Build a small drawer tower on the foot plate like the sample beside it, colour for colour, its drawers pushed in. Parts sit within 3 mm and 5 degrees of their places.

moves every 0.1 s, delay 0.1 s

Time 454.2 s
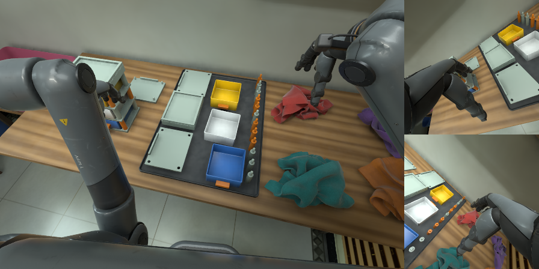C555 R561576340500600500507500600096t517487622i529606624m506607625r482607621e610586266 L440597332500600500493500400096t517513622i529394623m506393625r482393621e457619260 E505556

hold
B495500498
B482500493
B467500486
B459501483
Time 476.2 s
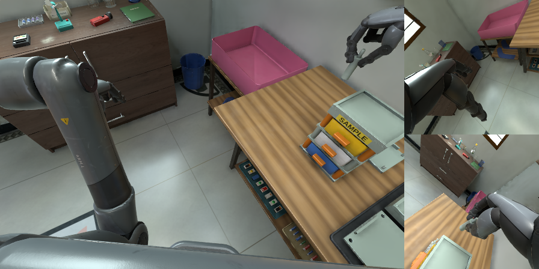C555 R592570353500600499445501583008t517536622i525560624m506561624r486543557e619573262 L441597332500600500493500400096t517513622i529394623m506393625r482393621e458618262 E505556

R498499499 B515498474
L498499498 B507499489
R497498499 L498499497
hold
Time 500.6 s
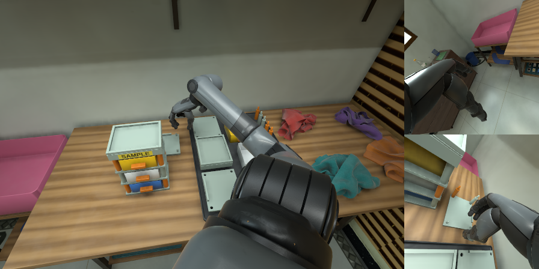C542 R482630408499600502404498527037t517520624i526573624m506574625r487540567e553598329 L385601216500600500588500452096t517513622i529394623m506393625r482393621e457623202 E439542

R527499509500519500500
R526499509500519499500
R527500510500519499500
R527500509500518500500
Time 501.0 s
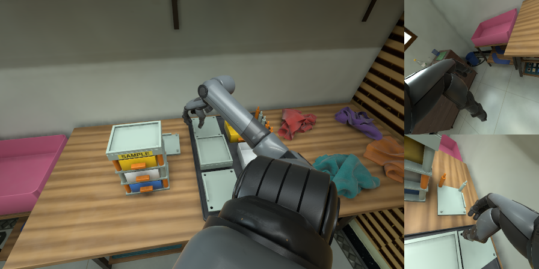C542 R493629413499600502416499554037t517520624i526573624m506574625r487540567e557600324 L385601216500600500588500452096t517513622i529394623m506393625r482393621e457623202 E439542

R527500509500518500500
R526499509500519500500
R526499509500519500500
R527499509500519500500
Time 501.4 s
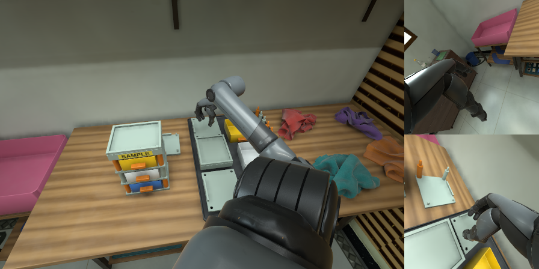C542 R505629417499600501435499576037t517520624i526573624m506574625r487540567e560602320 L385601216500600500588500452096t517513622i529394623m506393625r482393621e457623202 E439542

R527499509500519499500
R526500509500519499500
R526500509500518500500
R527499509500518500500
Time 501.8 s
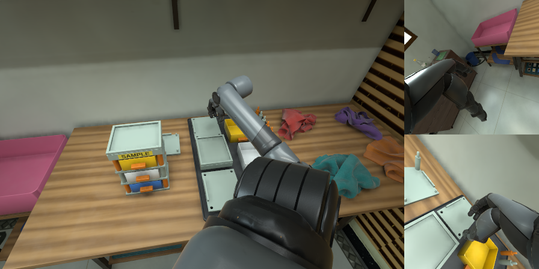C542 R517629421500600501459499591037t517520624i526573624m506574625r487540567e560603318 L385601216500600500588500452096t517513622i529394623m506393625r482393621e457623202 E439542

R527499509500519500500
R527499509500519500500
R527500509499519499500
R528500510499519499500
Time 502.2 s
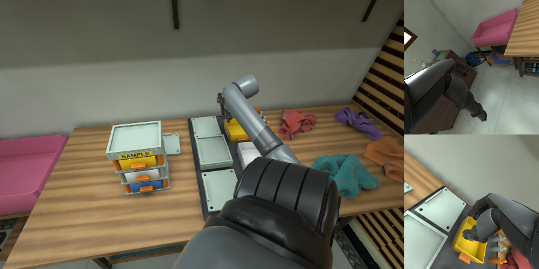C542 R529629425500600500487500599037t517520624i526573624m506574625r487540567e559604319 L385601216500600500588500452096t517513622i529394623m506393625r482393621e457623202 E439542

R528499510500519500500
R528499510501519500500
R529499510500518500500
R530499510500518500500
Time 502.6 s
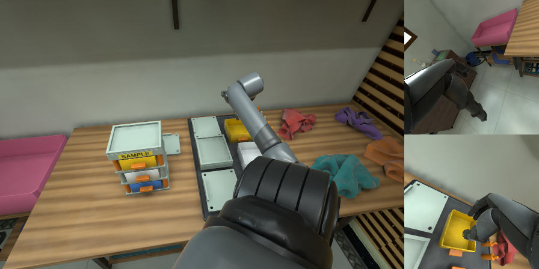C542 R542629429500600500516500599037t517520624i526573624m506574625r487540567e558603321 L385601216500600500588500452096t517513622i529394623m506393625r482393621e457623202 E439542

R530499510500519500500
R530499510500519499500e498493510
R531500511500519499500e498491511
R532501511500519500500
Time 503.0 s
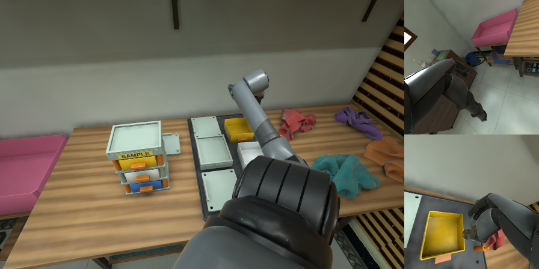C542 R555628434500600499543501590037t517520624i526573624m506574625r487540567e556600326 L385601216500600500587500452096t517513622i529394623m506393625r482393621e457623202 E439542

R533503511500519500500
R533507511500519500500
R529512509500517500500
R523515507501514500500
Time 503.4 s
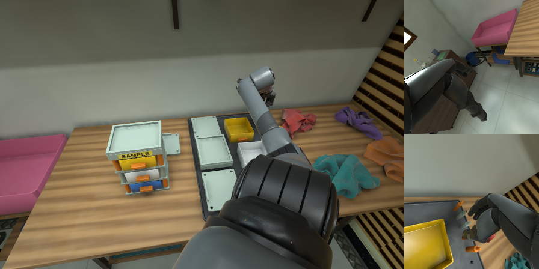C542 R569631439499600499567502574037t517520624i526574624m506574625r487540567e553595332 L385601216500600500588500452096t517513622i529394623m506393625r482393621e457623202 E439542

R514515505501511499500
R506512502500507499500
R502506501500503499500
R500502500
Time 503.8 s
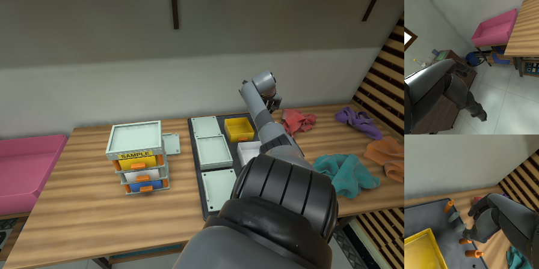C542 R575637441499600499577501564037t517520624i526574624m506574625r487540567e550593335 L385601216500600500588500452096t517513622i529394623m506393625r482393621e457623202 E439542

hold
hold
hold
R500511500t500506500i500495500m500494500
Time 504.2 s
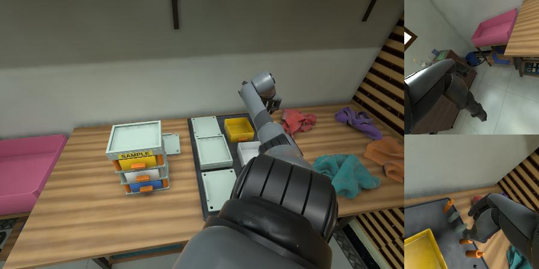C542 R575637441500600499577501564037t517520624i526574624m506574625r487540567e550593335 L385601216500600500588500452096t517513622i529394623m506393625r482393621e457623202 E439542

R499522501t500512500i499490500m500489500
R499525501t500513500i499489500m500488500
R500521501t500512500i499489500m500488500
R500513500t500504499i500498500m500497499
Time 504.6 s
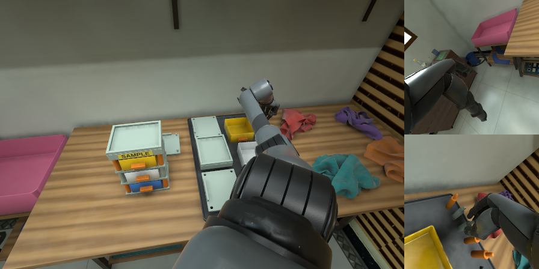C542 R575646441500600499577501564013t517532624i525563625m506561625r487540567e547594335 L385601216500600500588500452096t517513622i529394623m506393625r482393621e457623202 E439542

R500506499t501514495i499493498m500493497r500501498
Rt503526488i499488495m500489494r500500497
Rt504531485i499484494m500486493
R500502500t504530486i499483494m500484493r500500497
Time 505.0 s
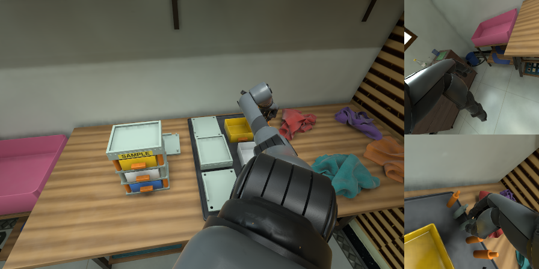C542 R575648441500600499577501564008t517536622i525561624m506560624r487540564e547594336 L385601217500600500588500452096t517513622i529394623m506393625r482393621e457623202 E439542

R500501500r500500497
R500498500i499483493
R500495500r500500497
R500491500t504528487m500485492
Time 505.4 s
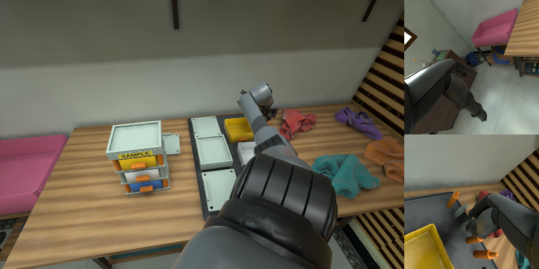C542 R575647441500600499577501564008t517536623i525561624m506560624r487540561e547594335 L385601216500600500588500452096t517513622i529394623m506393625r482393621e457623202 E439542

R499490500t504527488i499485494m500486493r500501497
R499493500
Rt503526488m500487493r500501498
hold
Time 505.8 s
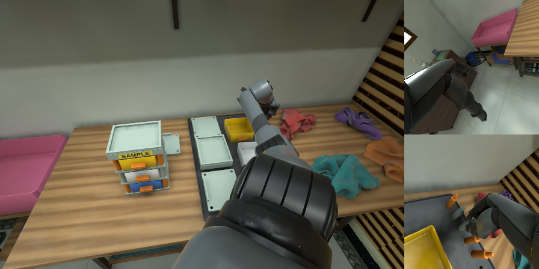C542 R574644441500600499577501564008t517536623i525561624m506560624r487541558e548594335 L385601216500600500588500452096t517513622i529394623m506393625r482393621e457623202 E439542

hold
Rt504525489i499486495r500501499
hold
Rt504526488i499485494m500486493r500501499
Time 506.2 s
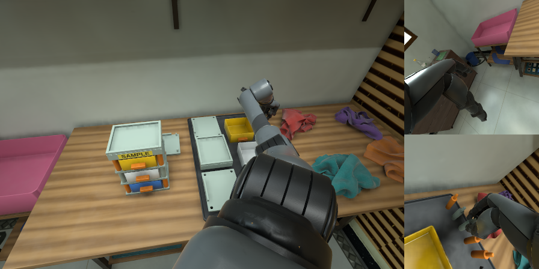C542 R574644441500600499577501564008t517536623i525561624m506560624r486542557e548594335 L385601216500600500588500452096t517513622i529394623m506393625r482393621e457623202 E439542

hold
R500498500
R499488499500497500500
R496477499500494500500
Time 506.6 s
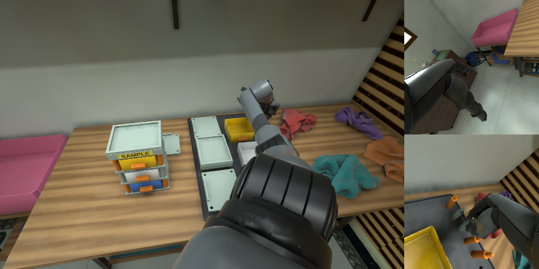C542 R574642441500600499576501565008t517536623i525561624m506559624r486543556e549594335 L385601216500600500588500452096t517513622i529394623m506393625r482393621e457623202 E439542

R489471498500490500500
R481470497500487500500
R472475495500485499500e510505490
R465481495500484500500
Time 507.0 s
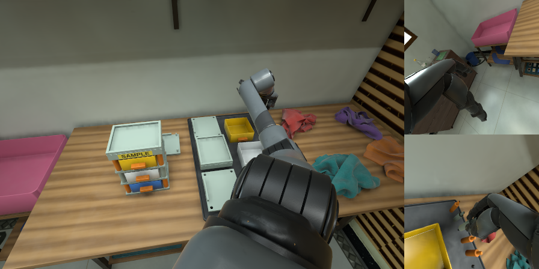C542 R566630440501600500563500578008t517536623i525561624m506559624r486543556e553596331 L385601216500600500588500452096t517513622i529394623m506393625r482393621e457623202 E439542

R460488494500483500500
R458493494500482500500
R458496494500481500500
R458499494500481500500
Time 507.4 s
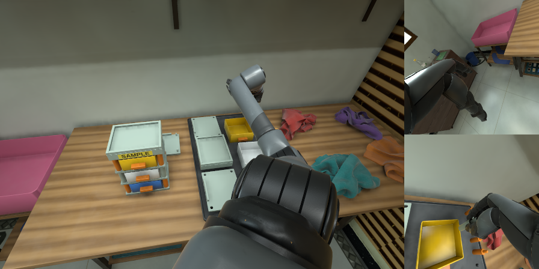C542 R548626437501600500539499592008t517536623i525561624m506559624r486543556e554599328 L385601216500600500588500452096t517513622i529394623m506393625r482393621e457623202 E439542

R459499494500482500500
R461500494500482500500
R461500494501481501500
R461499494501481501500
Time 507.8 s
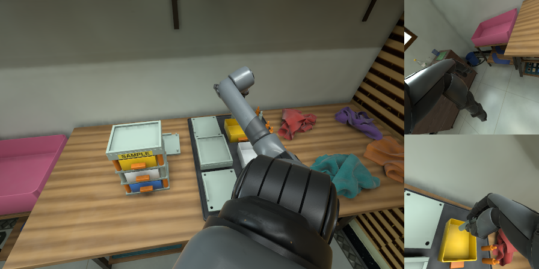C542 R531626434501600502512498599008t517536623i525561624m506559624r486543556e553602326 L385601216500600500588500452096t517513622i529394623m506393625r482393621e457623202 E439542

R461499494500482500500e500499501
R462499495500482500500
R462500495500481500500
R461500494501481501500
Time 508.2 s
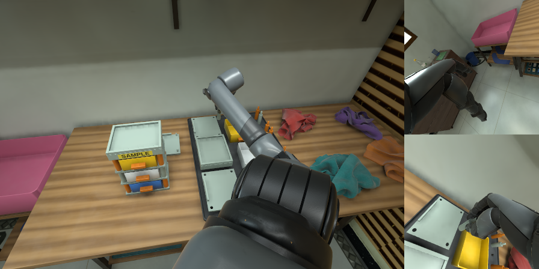C542 R511626432501600502480498598008t517536623i525561624m506559624r486543556e552601327 L385601216500600500588500452096t517513622i529394623m506393625r482393621e457623202 E439542

R461499494501482501500
R461499494500482500500
R460499494500481500500
R460501494500482501500
